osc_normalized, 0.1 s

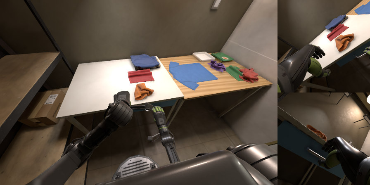R 440 -212 741, 86 -1 -52, 52 0 86, 38, tips 15 20 124, 21 73 125, 4 74 125, -12 74 122, -28 76 109. L 406 -17 953, 26 -2 -97, -96 6 -26, 56, tips 15 -12 124, 21 -82 125, 4 -82 125, -13 -83 122, -28 -85 109. Base. Head -12 48. Camera 97 -17 1383, 65 -14 -74, -22 -98 0

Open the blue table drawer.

[0.038, 0.001, -0.023, 0.000, 0.000, 0.000, 0.27, -0.006, -0.024, 0.000, 0.000, 0.000, 0.000, 0.000, 0.000, 0.000, 0.000, 0.000, 0.000, 0.000, 0.000, 0.000, 0.000, 0.000, 0.000, 0.000, 0.000, 0.000, -0.16, 0.000, 0.000, 0.000, 0.000, 0.000, 0.000, 0.000, 0.000, 0.000, 0.000, 0.000, 0.000, 0.000, 0.000, 0.000, 0.000, 0.000, 0.000, 0.000, 0.000]
